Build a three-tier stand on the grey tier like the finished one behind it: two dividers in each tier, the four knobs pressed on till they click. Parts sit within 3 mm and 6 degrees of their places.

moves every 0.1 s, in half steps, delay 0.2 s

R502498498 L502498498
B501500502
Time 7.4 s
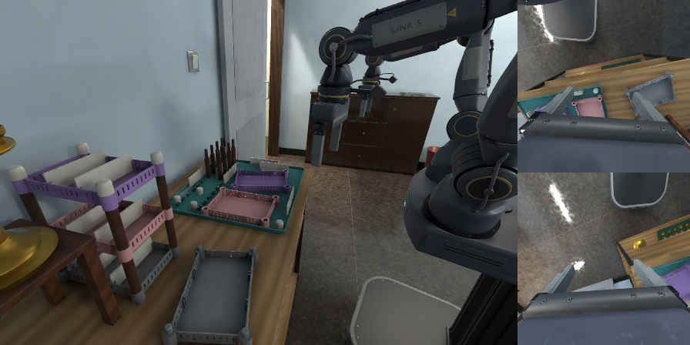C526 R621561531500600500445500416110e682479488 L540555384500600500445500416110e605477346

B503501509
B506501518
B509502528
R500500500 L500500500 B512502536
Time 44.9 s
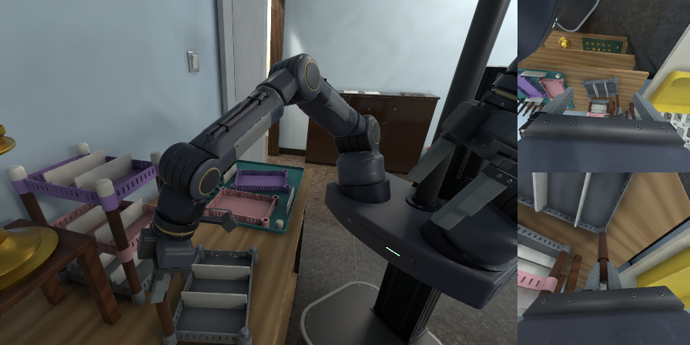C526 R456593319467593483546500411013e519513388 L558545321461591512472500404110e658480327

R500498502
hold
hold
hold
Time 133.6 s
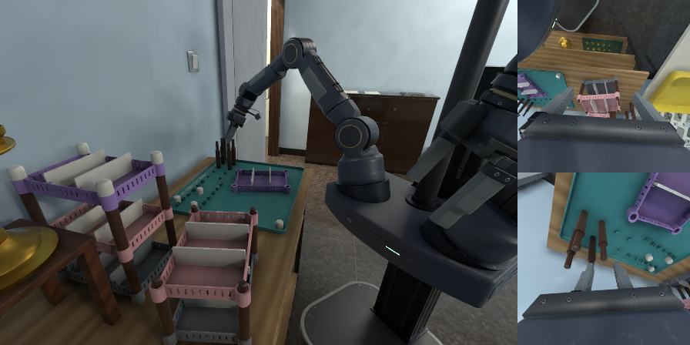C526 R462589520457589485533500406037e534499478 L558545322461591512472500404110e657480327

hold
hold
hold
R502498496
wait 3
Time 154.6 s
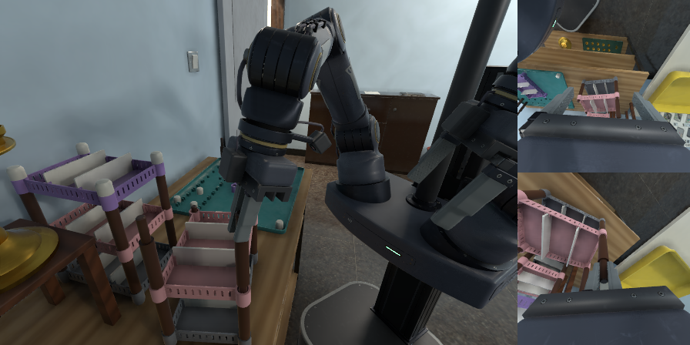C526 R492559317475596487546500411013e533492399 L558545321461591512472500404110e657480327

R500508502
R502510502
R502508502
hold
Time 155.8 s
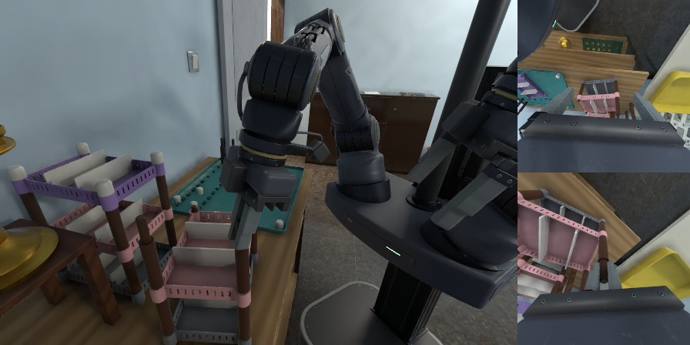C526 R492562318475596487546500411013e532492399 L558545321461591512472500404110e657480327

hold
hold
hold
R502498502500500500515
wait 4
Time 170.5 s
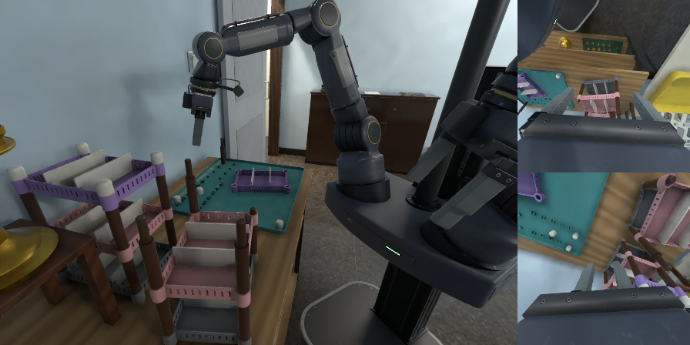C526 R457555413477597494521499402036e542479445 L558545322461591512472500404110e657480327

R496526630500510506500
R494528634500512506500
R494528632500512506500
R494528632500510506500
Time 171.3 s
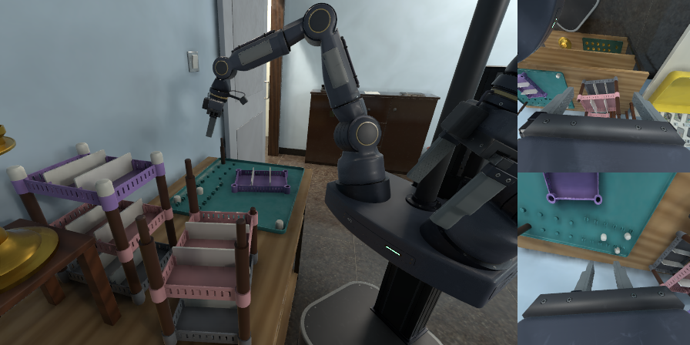C526 R454568471469595498505500400036e541482456 L558545322461591512472500404110e657480327

R494530632502510506500
R494532632502508506500
R496534630500508504500
R498536626500506504500
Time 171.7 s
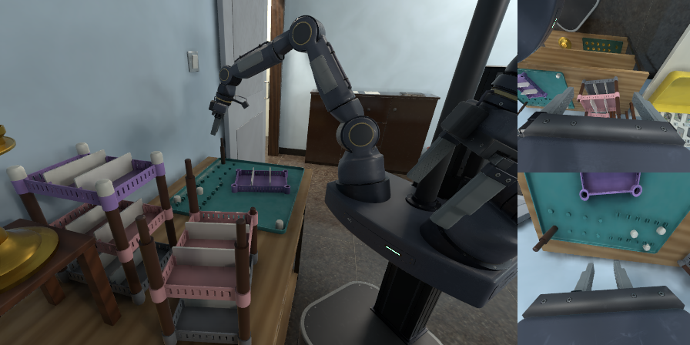C526 R452575501465594501497500400036e532490464 L558545322461591512472500404110e657480327

R496538622502506504500
R497536606
R500532580
R500526550
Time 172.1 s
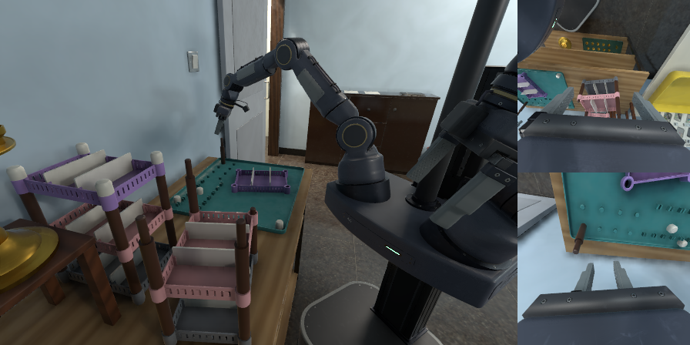C526 R451583528463593503492500400036e524505476 L558545322461591512472500404110e657480327

R501518522
R502508506
hold
hold
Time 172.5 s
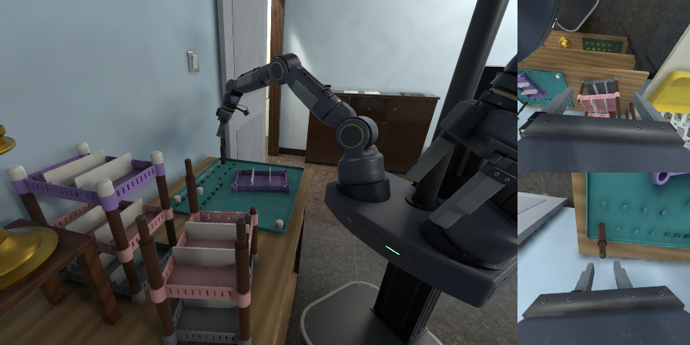C526 R450589538463593503492500400036e523511481 L558545322461591512472500404110e657480327

hold
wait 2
R502496496
hold
hold
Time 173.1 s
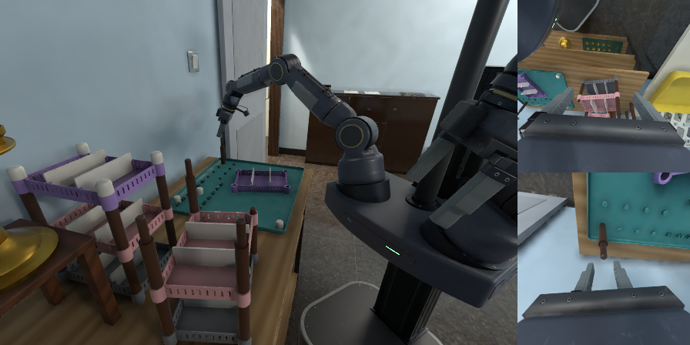C526 R450589538463593503492500400036e523511481 L558545322461591512472500404110e657480327

R502500498
R504514498
R504530498
R504542500498502502500
R504548500
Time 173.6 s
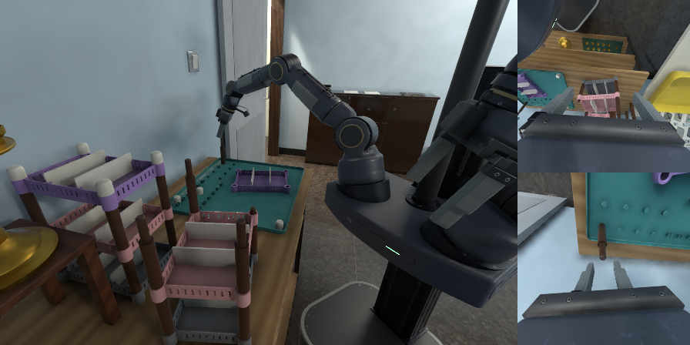C526 R451592537463593503492500400036e522512481 L558545322461591512472500404110e657480327

R504540500
R504524498500500500464
R504508498
hold
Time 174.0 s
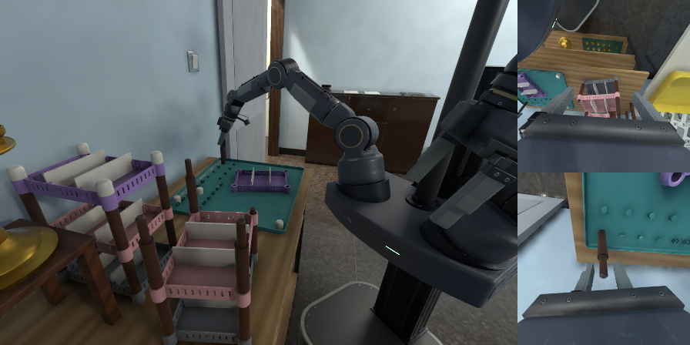C526 R451601538462593503491499400036e521515483 L558545322461591512472500404110e657480327

R502498500
hold
hold
hold
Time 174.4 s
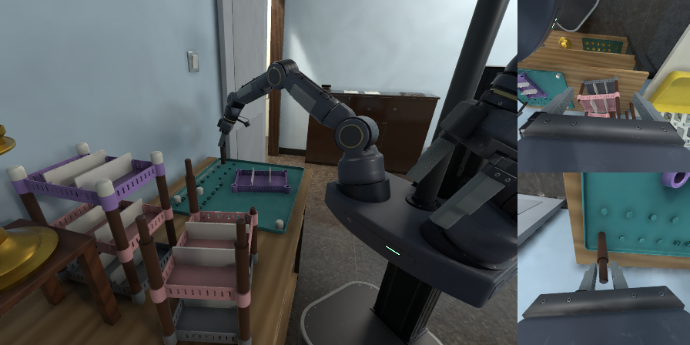C526 R451602538462593503492499400014e521516483 L558545322461591512472500404110e657480327

hold
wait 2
R502474498
R502452496
R507444484
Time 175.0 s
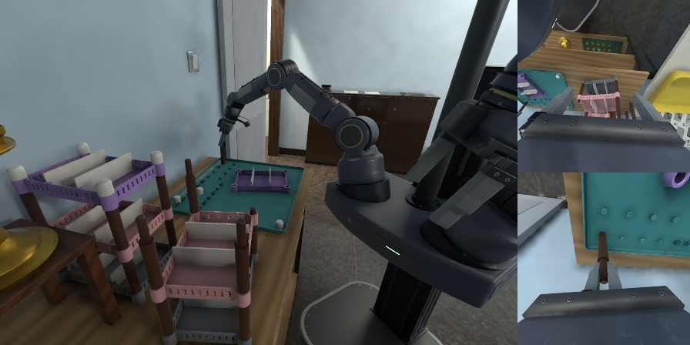C526 R451598537462593503492499400013e521515483 L558545322461591512472500404110e657480327

R512450463
R519452429500498500500
R527454399500496500500
R532456378500494500500
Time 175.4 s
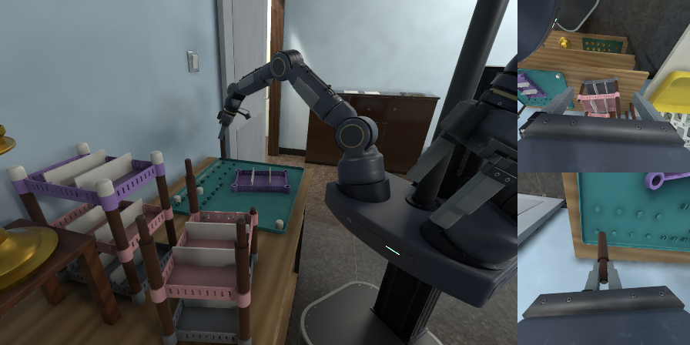C526 R453589529462593503492500400013e526504476 L558545322461591512472500404110e657480327

R534460374500492498500
R534464372500492498500
R536464370500492500500
R536464372498490500500
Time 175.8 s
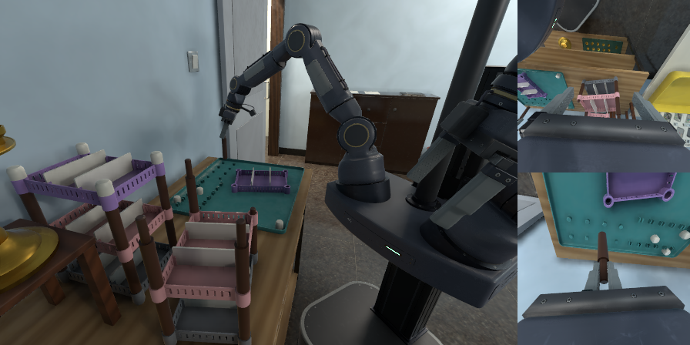C526 R460581502462593501497500400013e538487464 L558545322461591512472500404110e657480327

R534464370498490500500
R534466370500490498500
R534468372500490498500
R534468370498488500500
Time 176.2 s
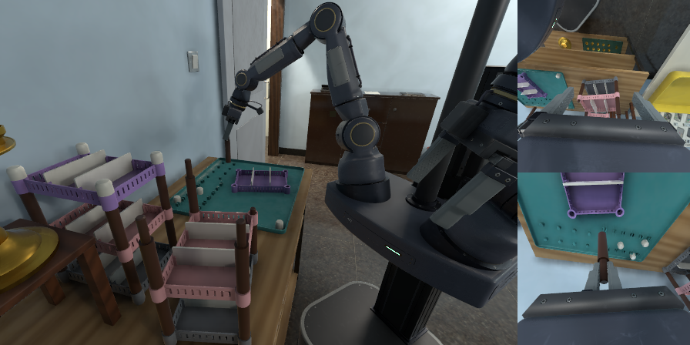C526 R467573474462592498504500400013e554478458 L558545322461591512472500404110e657480327

R534468372498488500500
R534468370500490500500
R532470372500490500500
R532472372498490500500
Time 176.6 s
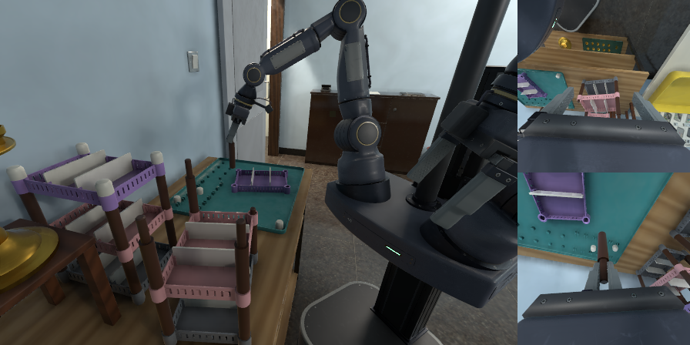C526 R476566442462592495514500401013e566476459 L558545322461591512472500404110e657480327

R532472374498490498500
R534472372498490498500
R534472368498492500500
R534476372500494500500
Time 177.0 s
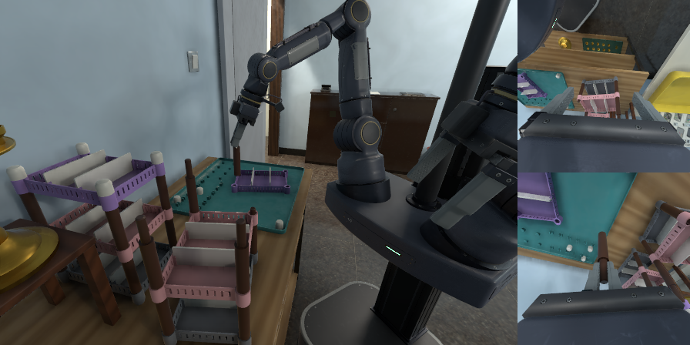C526 R482560417463593492520500402013e566476460 L558545322461591512472500404110e657480327

R534476372500494500500
R534478370498494500500
R532482378498494500500
R527490399
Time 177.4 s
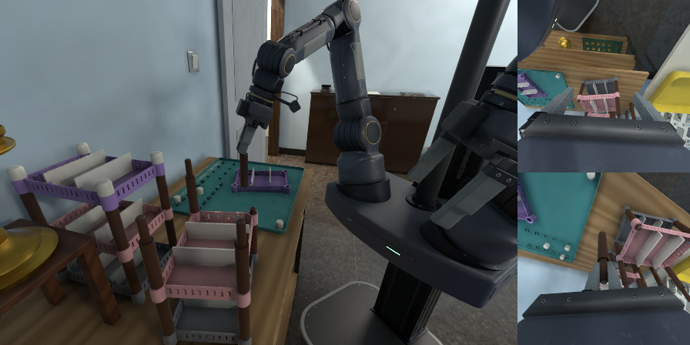C526 R489555389463592490525500403013e556476454 L558545322461591512472500404110e657480327

R519498427
R512506459
R507510484
hold
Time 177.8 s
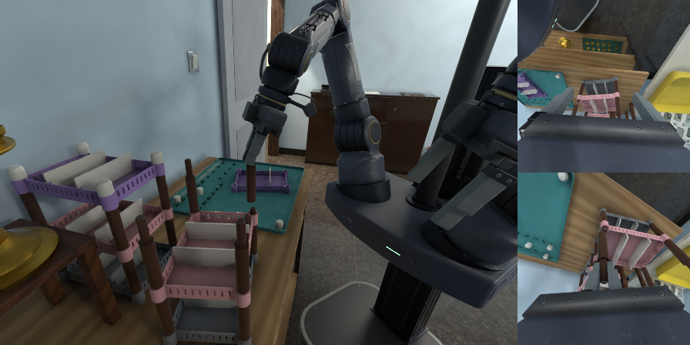C526 R494555372463592490526499403013e548477445 L558545321461591512472500404110e657480327

R500500500
hold
hold
hold
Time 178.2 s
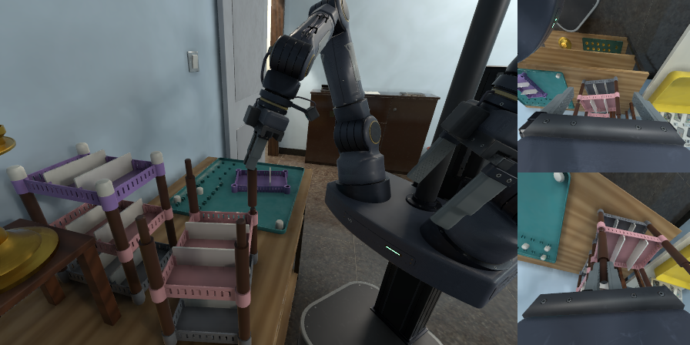C526 R494556371463592489526499404013e547477445 L558545322461591512472500404110e657480327

hold
R502500504
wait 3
R502502504
R502506504
R502508502502500500500
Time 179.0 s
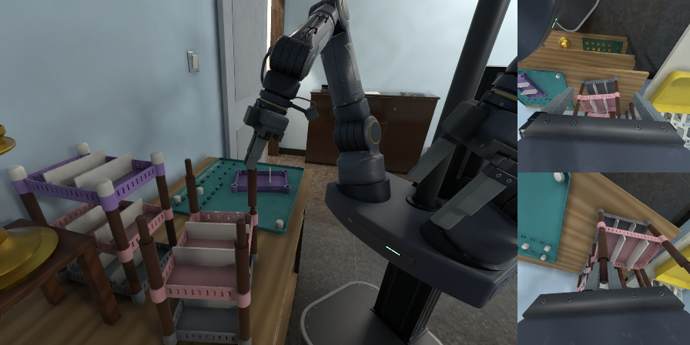C526 R494556371463592489526499404013e547477445 L558545322461591512472500404110e657480327

R502510502
R502510502
R502510502
R502510502
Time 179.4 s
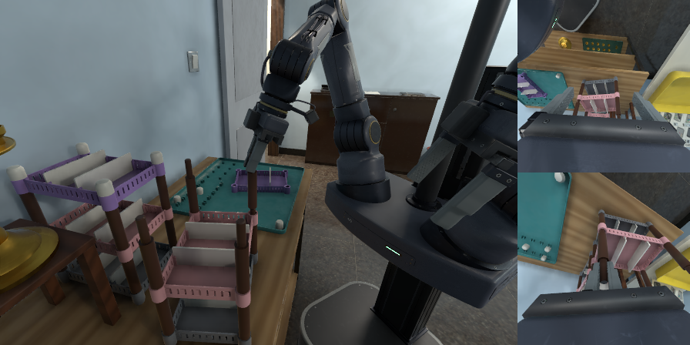C526 R494558372463593490526500404013e547477444 L558545322461591512472500404110e657480327

R502510502
R502510502
R502510502
R502510502
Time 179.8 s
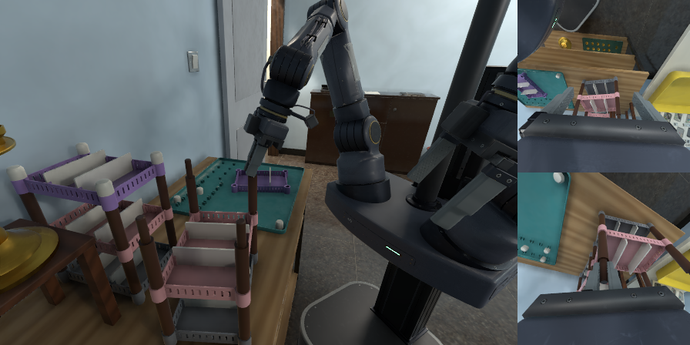C526 R494561372463593490526500404013e546477444 L558545322461591512472500404110e657480327

R500508502
R502498502
hold
hold
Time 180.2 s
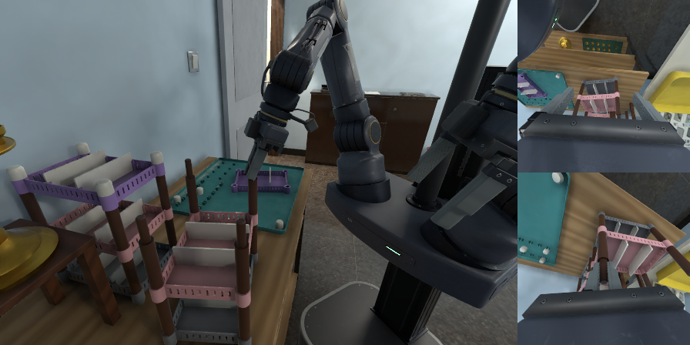C526 R494562372464593490526500404013e546478443 L558545322461591512472500404110e657480327

hold
hold
hold
hold
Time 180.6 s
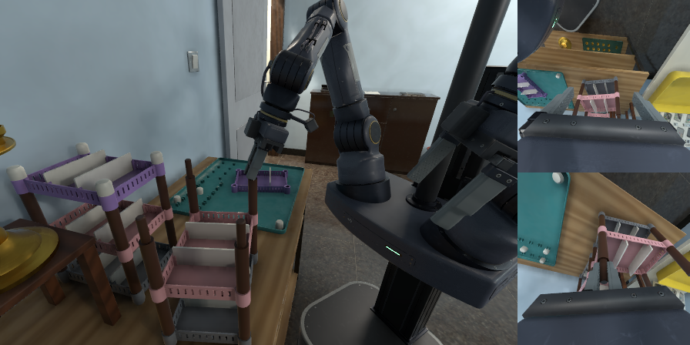C526 R494562372463593490526500404013e546478443 L558545322461591512472500404110e657480327

hold
R500500502500500500515
hold
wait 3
R502498500
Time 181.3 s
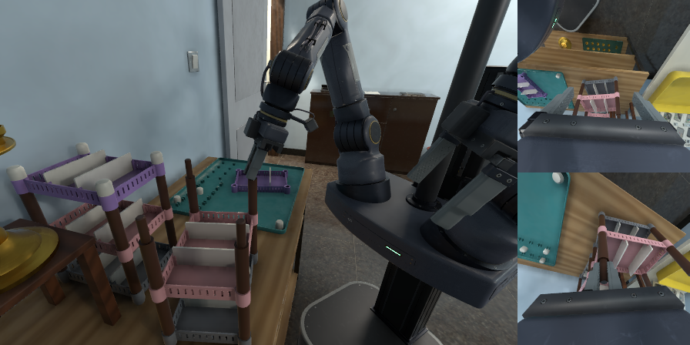C526 R494562372464593490526500404028e546478443 L558545322461591512472500404110e657480327

R502490500
R502470500
R502450502500500500497
R502434504
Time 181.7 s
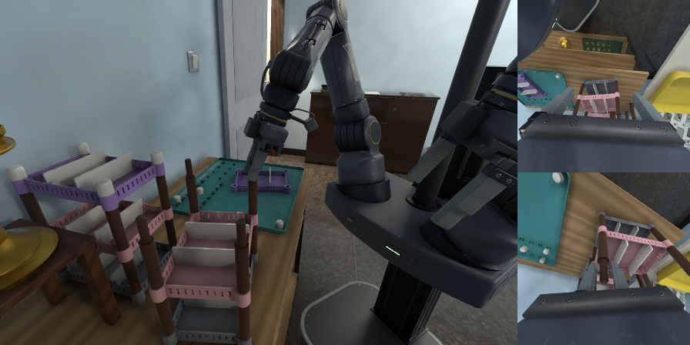C526 R494561372464593490526500404028e546477444 L558545322461591512472500404110e657480327

R503438516
R504464540500502498500
R505500568502504496500
R508532594502506492500
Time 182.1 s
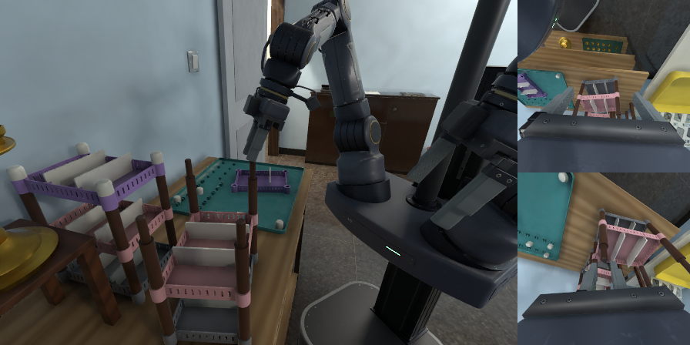C526 R494548376464593490526500403025e552476449 L558545322461591512472500404110e657480327

R511552608502508490500
R512562616503510488500
R511568614503512486500
R511570610503514484500
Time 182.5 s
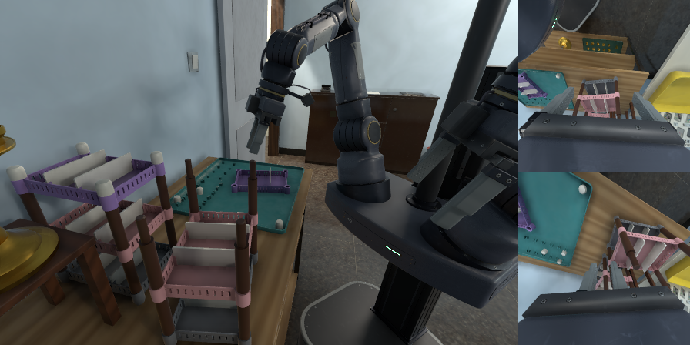C526 R496556395469595493521500402025e561476458 L558545322461591512472500404110e657480327

R511572608503514484500
R511574608503514484500
R511574608503512482500
R511572604501512484500
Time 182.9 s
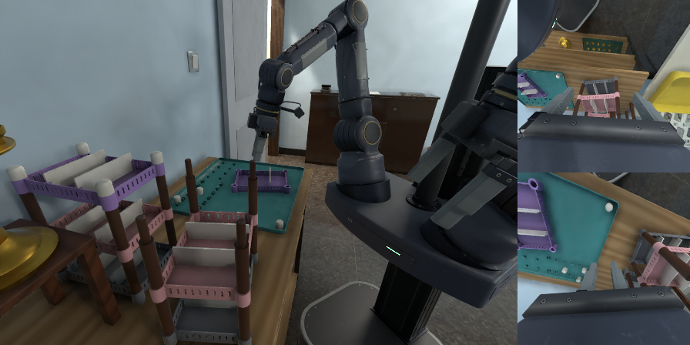C526 R498573419481598497511500401025e565476459 L558545322461591512472500404110e657480327

R511574602501512486500
R511576602501512486500
R509580602501510488500
R509580598502508490500
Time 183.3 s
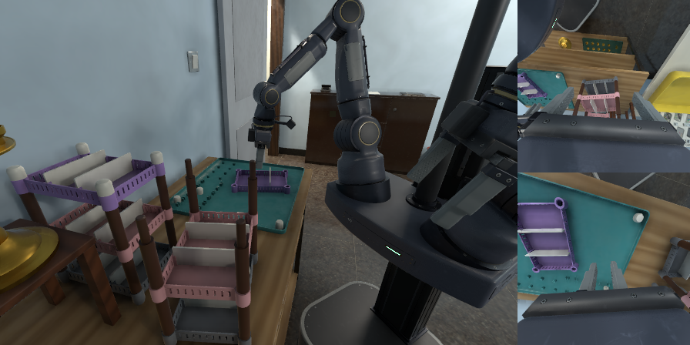C526 R500589442493600499502500400025e557477457 L558545322461591512472500404110e657480327

R508572584502506492500
R505560564
R504544540
R503528520
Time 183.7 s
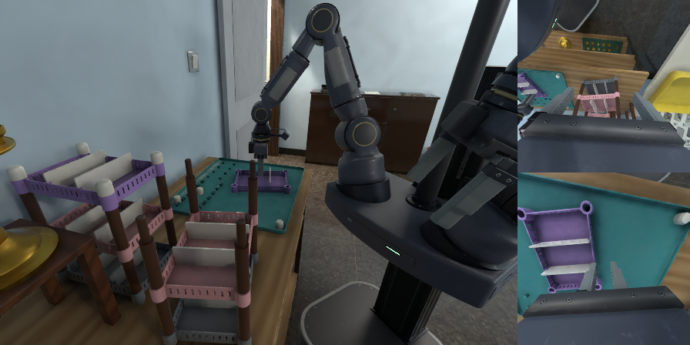C526 R501606462500600500496500400025e542483458 L558545322461591512472500404110e657480327

R502514506
hold
R502500500
hold
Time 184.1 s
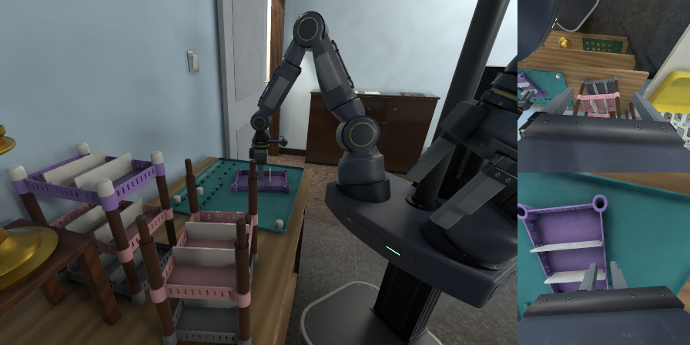C526 R502612466500600500496500400025e538485459 L558545322461591512472500404110e657480327

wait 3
R500498498
hold
R502500498
hold
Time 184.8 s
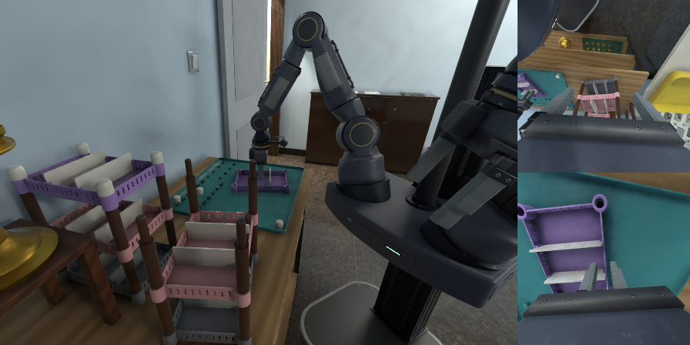C526 R501612466500600500496500400025e538485459 L558545322461591512472500404110e657480327

hold
R502514500
R502532500
R500544498
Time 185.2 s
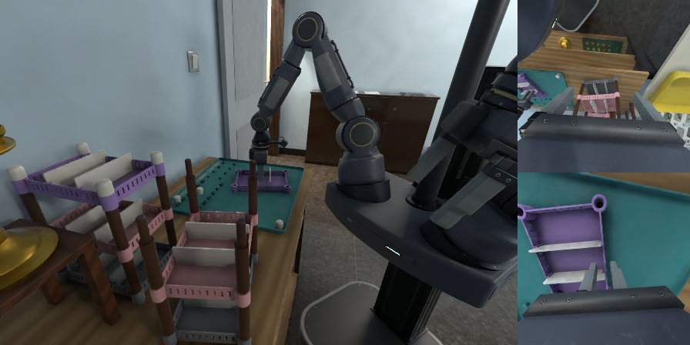C526 R502613466500600500496500400025e537485459 L558545322461591512472500404110e657480327

R500548498
R500538500
R502524500500502500475
R502512498
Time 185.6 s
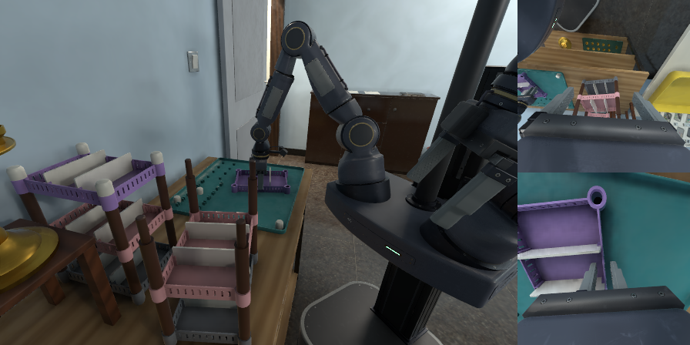C526 R501623465500600500496500400025e529491460 L558545322461591512472500404110e657480327

hold
R502498500
hold
hold
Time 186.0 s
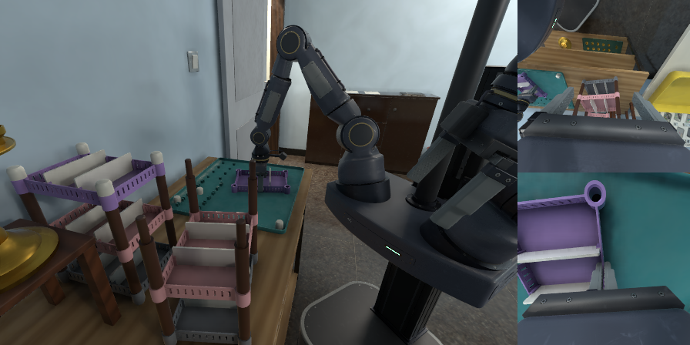C526 R501625465500600500495500400003e527493460 L558545322461591512472500404110e657480327

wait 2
R502474500
R502446500500498500500
R500414500500496500500
R500390498500492500500
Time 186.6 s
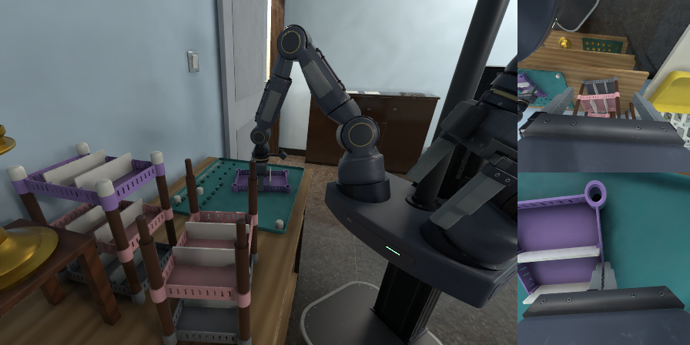C526 R501621465500600500496500400003e532489460 L558545322461591512472500404110e657480327

R500374494500484500500
R501368486500476500500
R501368472500470500500
R498374458502464500500
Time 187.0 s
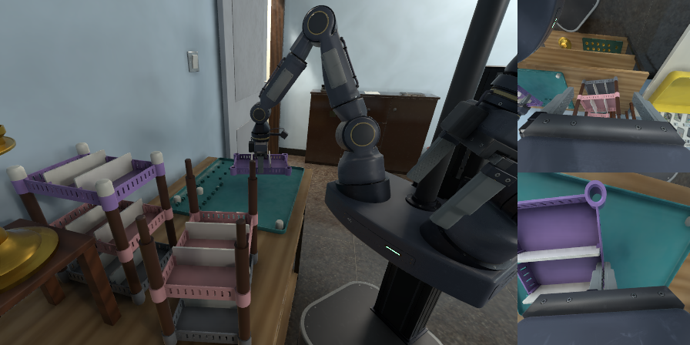C526 R501593463500600499508499400003e555478458 L558545322461591512472500404110e657480327

R495378438502460500500
R494388422500456500500
R494404406500452500500
R493414394500450500500
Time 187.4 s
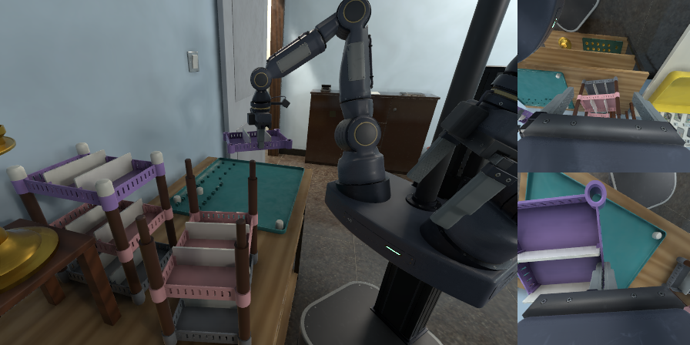C526 R501570453500600500532500405003e571476460 L558545322461591512472500404110e657480327

R492426382500450500500
R492440380500450500500
R492450376500450500500
R492456370500450500500
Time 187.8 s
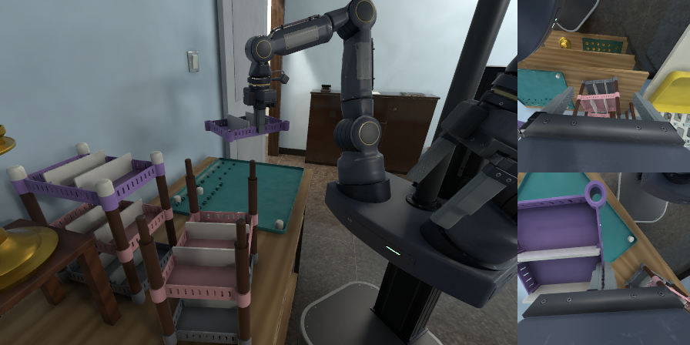C526 R499552430500600500564500424003e567476460 L558545322461591512472500404110e657480327

R492462366498450500500
R492470370498454500500
R492476368500456502500
R492480366500458502500
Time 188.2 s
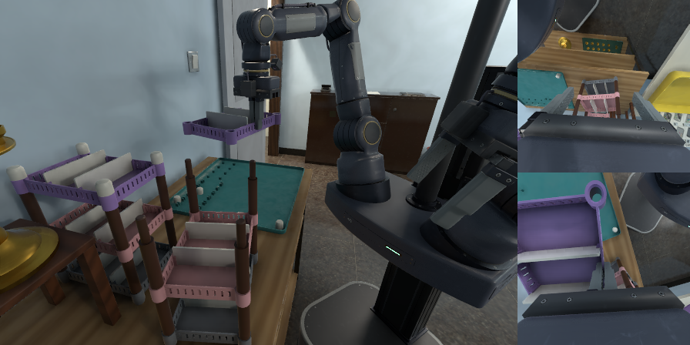C526 R498543401501600500588499453003e552477452 L558545322461591512472500404110e657480327

R491486364498464502500
R494494366498468502500
R494502366498472502500e435534403
R494512376500480502500
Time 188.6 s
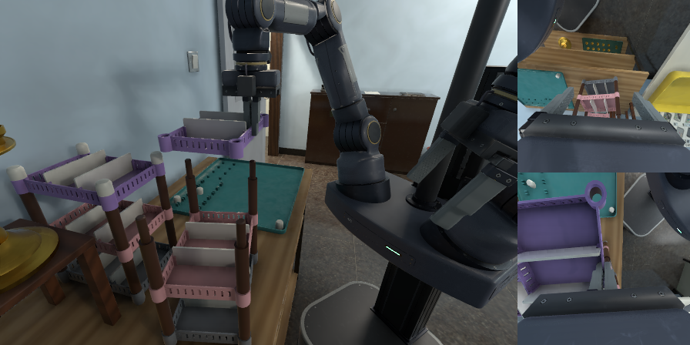C526 R496540372500600500598500481003e536481434 L558545322461591512472500404110e657480327

R496526406500490500500
R497534436498496502500
R497528472498500502500
R500518496
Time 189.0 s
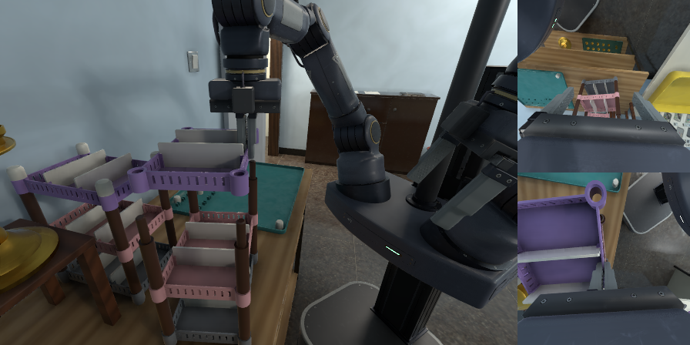C526 R495544347501600501600499495003e527489417 L558545321461591512472500404110e658480327

R500508504
hold
hold
hold
